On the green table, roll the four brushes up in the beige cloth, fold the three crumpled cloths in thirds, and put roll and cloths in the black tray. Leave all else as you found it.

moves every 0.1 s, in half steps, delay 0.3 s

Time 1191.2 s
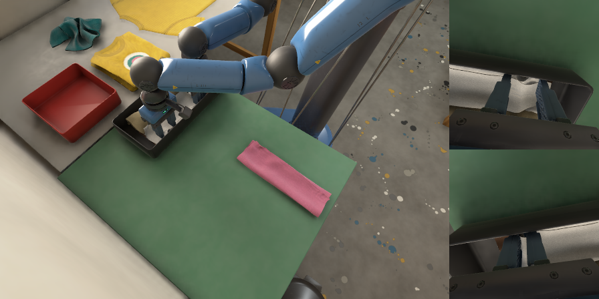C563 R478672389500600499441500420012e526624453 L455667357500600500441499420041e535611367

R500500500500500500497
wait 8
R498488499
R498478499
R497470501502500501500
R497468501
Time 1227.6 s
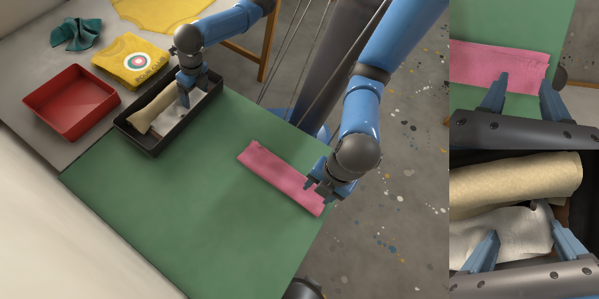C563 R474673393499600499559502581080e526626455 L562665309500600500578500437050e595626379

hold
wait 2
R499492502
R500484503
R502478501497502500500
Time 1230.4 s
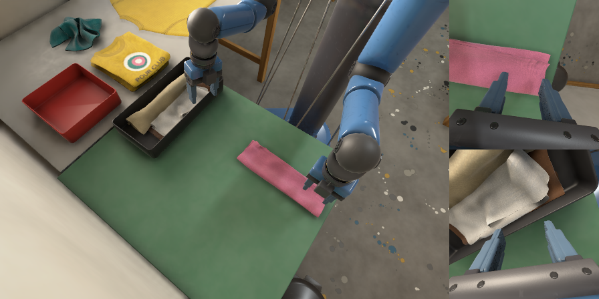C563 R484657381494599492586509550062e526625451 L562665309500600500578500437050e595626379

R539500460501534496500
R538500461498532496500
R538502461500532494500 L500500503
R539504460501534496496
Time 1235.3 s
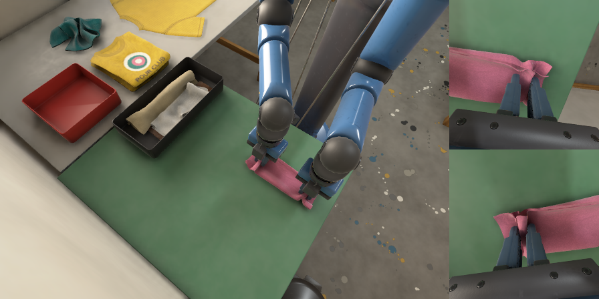C563 R528675337500600500578500437013e532612416 L558675312500600499578499438017e597626381

R503510500 L497506500500500500497
R504510498500498500497 L497506500
hold
R500510500501500498497
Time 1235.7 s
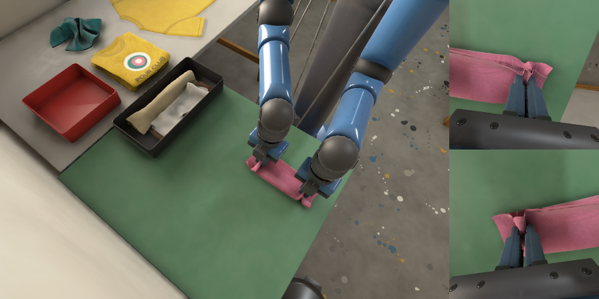C563 R528675336500600500578500437011e532612415 L557674313500600500578500438004e597626381

L500506500500500500497
R499510502500500500497
hold
L500506500503500500504
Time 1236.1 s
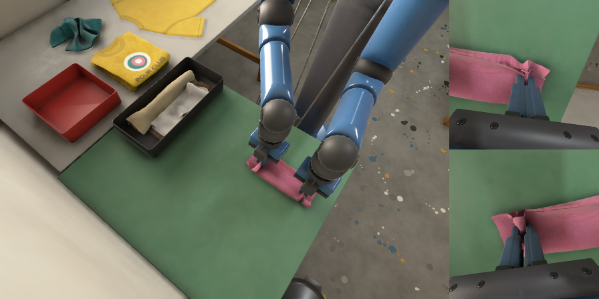C563 R529675336500600500578500437010e532612415 L557674313500600500578500438004e597626381

hold
hold
L500506500500500500500
hold
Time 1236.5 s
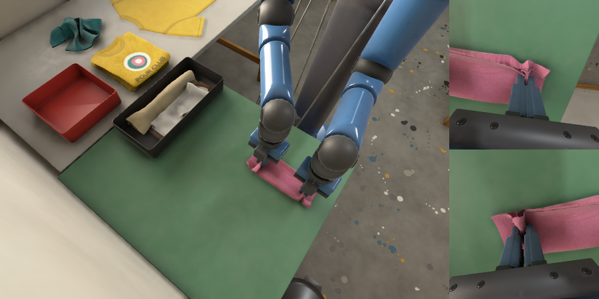C563 R529675336500600500578500437009e532612415 L557674313500600500578500438004e597626381

hold
hold
R499506502 L500504500
R499504502 L500502500
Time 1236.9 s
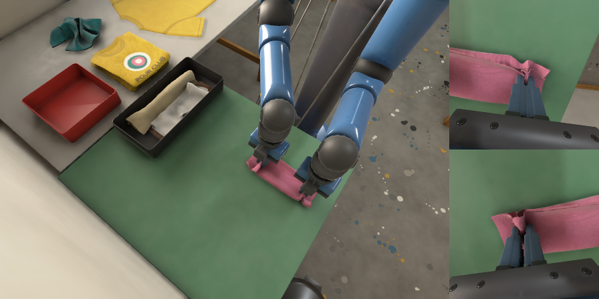C563 R529675336500600500578500437009e532612415 L557674313500600500578500438004e597626382

R499498502 L500496500
R500492503 L500492500
R500488503500500500497 L498488499
R499484502 L498484499
R497480503 L498480499
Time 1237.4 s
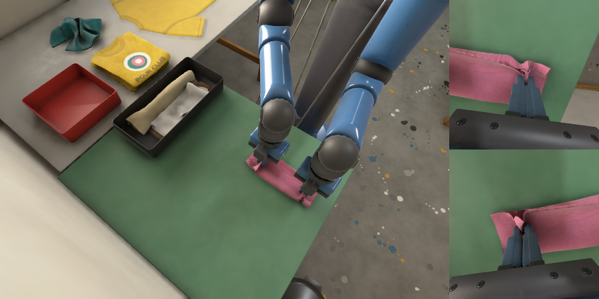C563 R529674336500600500578500437006e532612416 L557674313500600500578500438004e597626382

R496478502500502500504 L496476499497502500500
R495476503501504498504 L493474499497504500500
R492474504 L493474499499504502500
R492476504502502501500 L491476498497504503500
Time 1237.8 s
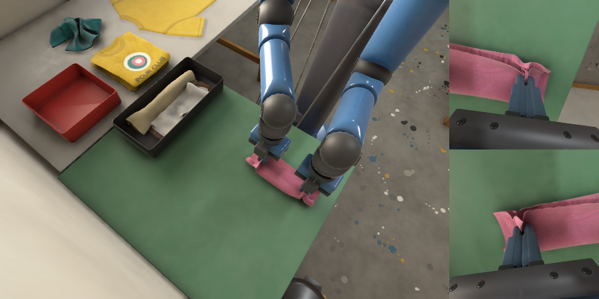C563 R529670336500600499578499437005e532612416 L556670313499600500578500437004e597626381

R495484503502504501500 L493482499
R497490503
hold
hold
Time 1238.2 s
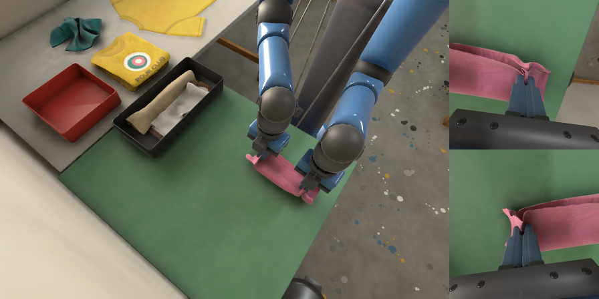C563 R527665337501600500576500435005e532612416 L554665313498600498576501435004e596626380

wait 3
R488496508499502502500 L486494504497504500500
R476492516497508503500 L470490508496510502500
R465488526495512503500 L454486514495514503500
R459484531493514505500 L443484518493516505500
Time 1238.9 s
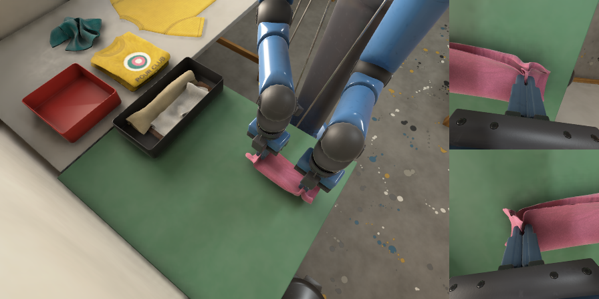C563 R527664337501600500575500434005e532612416 L554664313498600498576501435004e596626380

R456484534495516506500 L439482520495518506500
R458484535496518505500 L438482521495518506500
R462488536497518503500 L442486522496518505500
R466490534499518502500 L447488523499518502500
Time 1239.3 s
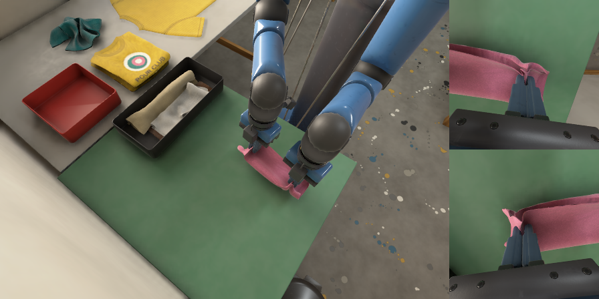C563 R519661342498600496569499428005e530617424 L543661316495600494568499427004e596626377

R469490534498518499500 L449490523500520500500
R472490534498520499500 L451490521500520500500
R475490533497520497500 L454490521500520500500
R475490533497520497500 L454490521500520500500
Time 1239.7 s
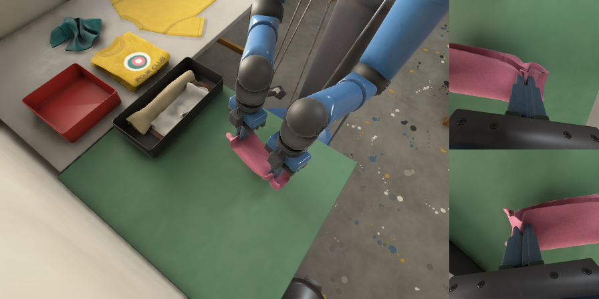C563 R511659349495600494560498420005e528619429 L532658321492599493559499419004e594627375

R476490532496522499500 L451490521497522500500
R476492532496522499500 L451490521497522500500
R476492532496522499500 L452490523498522499500
R477492533497522497500 L452492523498524499500
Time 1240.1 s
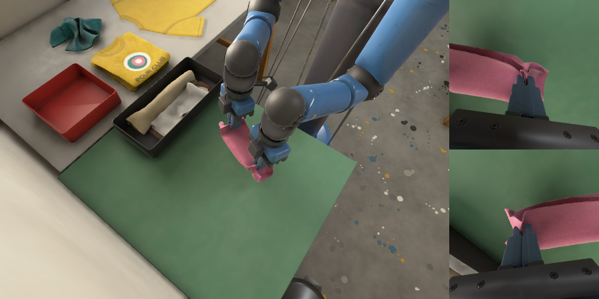C563 R505657357496600493547495412005e527621435 L522656325492599494546498411004e588626371

R477492530496524499500 L451494521500524500500
R478494529496524499500 L449492523499522502500
R478494529496522499500 L451492524497522500500
R478494529496522499500 L451494524497524500500
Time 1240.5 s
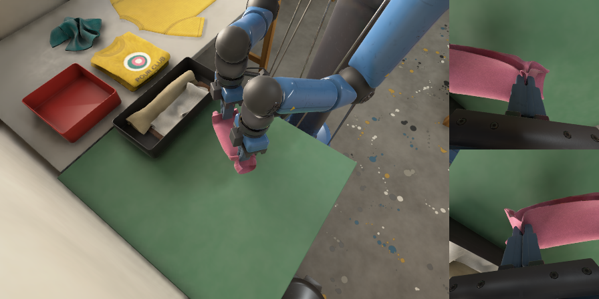C563 R500655364496599490531492405005e527623441 L511655330492599493530496405004e582626368

R478496529497524500500 L451496524499524502500
R480498527497524500500 L451498524500522500500
R478498526497522500500 L450498526500522500500
R477500528497522500500 L450498529500522500500
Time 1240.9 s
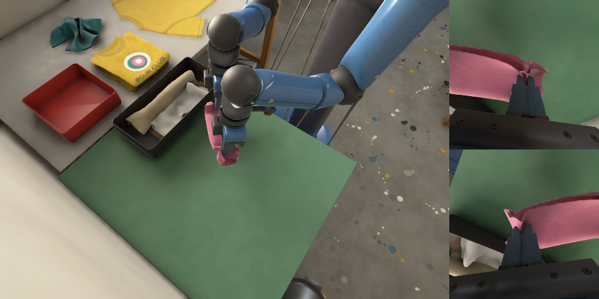C563 R495653370495599487514488402005e527624446 L500653335490599493513495401004e574624367

R476500529497524500500 L447500532498524499500
R476500532498526499500 L445500535498526499500
R475502533498526499500 L442500538498526499500
R473504535497526497500 L443502541498526499500
